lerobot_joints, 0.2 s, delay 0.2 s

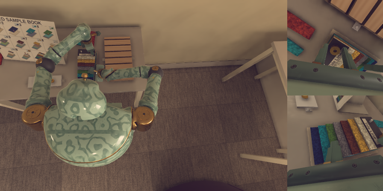R joints 80 21 -103 110 35 -39 -146, 427 108 46, 33 75 -57, 91 -8 41, 0. L joints 80 15 -68 66 110 -121 -161, 579 104 75, 0 -1 -100, -93 -37 1, 38. Torso joints 335. Base. Camera -27 -168 1102, 26 -10 -96, 0 -100 10
{"right_j1.pos": 79.5, "right_j2.pos": 21.3, "right_j3.pos": -103.5, "right_j4.pos": 110.3, "right_j5.pos": 35.1, "right_j6.pos": -38.9, "right_j7.pos": -146.4, "right_grip.pos": 0, "left_j1.pos": 79.9, "left_j2.pos": 14.9, "left_j3.pos": -68.5, "left_j4.pos": 66.0, "left_j5.pos": 109.6, "left_j6.pos": -120.6, "left_j7.pos": -160.5, "left_grip.pos": 35, "t1.pos": 335.0, "forward.pos": 0.0, "left.pos": 0.0, "turn_left.pos": 0.0}

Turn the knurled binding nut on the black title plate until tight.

{"right_j1.pos": 79.3, "right_j2.pos": 21.2, "right_j3.pos": -103.5, "right_j4.pos": 110.1, "right_j5.pos": 34.8, "right_j6.pos": -38.8, "right_j7.pos": -146.4, "right_grip.pos": 0, "left_j1.pos": 82.8, "left_j2.pos": 15.7, "left_j3.pos": -74.0, "left_j4.pos": 65.9, "left_j5.pos": 112.3, "left_j6.pos": -116.7, "left_j7.pos": -114.8, "left_grip.pos": 35, "t1.pos": 334.9, "forward.pos": 0.0, "left.pos": 0.0, "turn_left.pos": 0.0}
